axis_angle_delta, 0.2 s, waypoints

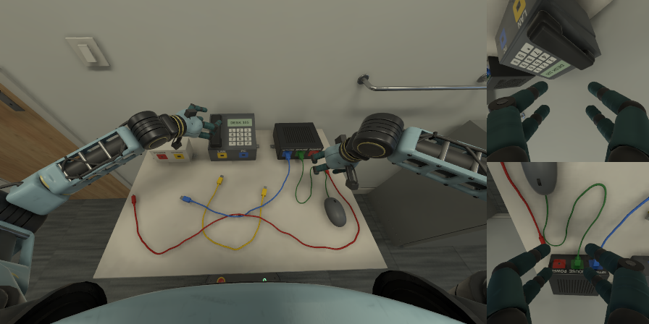R 425 -280 140, 34 -4 -94, 1 100 -4, 44, tips 19 -30 131, 19 30 131, -19 30 131, -19 -30 131. L 579 103 210, 75 -46 -48, 63 72 29, 51, tips 19 33 131, 19 -34 131, -19 -34 131, -19 34 131. Base. Head -2 53. Camera 127 -2 571, 60 -2 -80, -3 -100 0

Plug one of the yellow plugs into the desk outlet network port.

right position: 0.0 0.0 0.0; gripper: 4.3; thumb: 0.0 0.0 0.0; index: 0.0 -0.1 0.0; middle: 0.0 0.1 0.0; ring: 0.0 0.0 0.0
left position: -5.9 -1.5 -7.5; rotation: 0.01 0.92 0.39 36.4; gripper: 5.1; thumb: 0.0 0.0 0.0; index: 0.0 0.0 0.0; middle: 0.0 0.0 0.0; ring: 0.0 0.0 0.0
head: -0.1 -0.1
